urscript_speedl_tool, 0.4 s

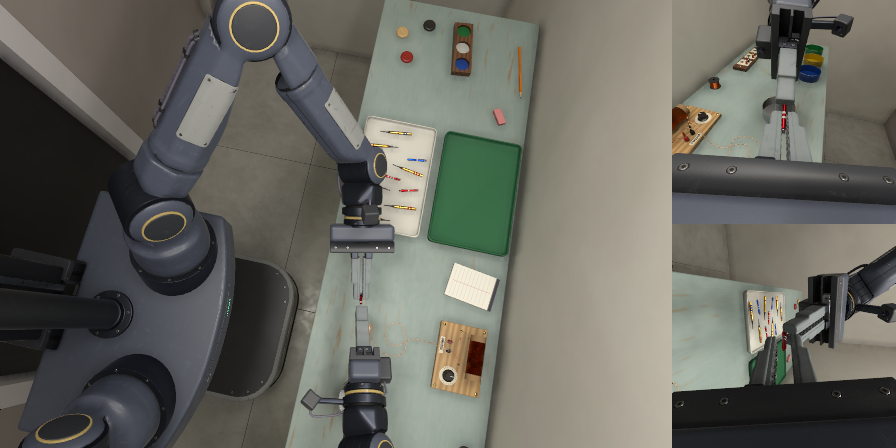R 46 796 16, 0 34 94, 0 -94 34, 14. L 46 797 57, 0 30 -95, -100 -1 0, 5. Camera 982, 0 98 22, 100 0 0

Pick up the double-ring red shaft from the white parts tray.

speedl(in_tool([-0.001, 0.000, 0.018, 0.00, 0.00, 0.00]), a=5) # right
rq_move(222) # right
speedl(in_tool([0.000, 0.000, 0.000, 0.00, 0.00, 0.00]), a=5) # left
rq_move(254) # left
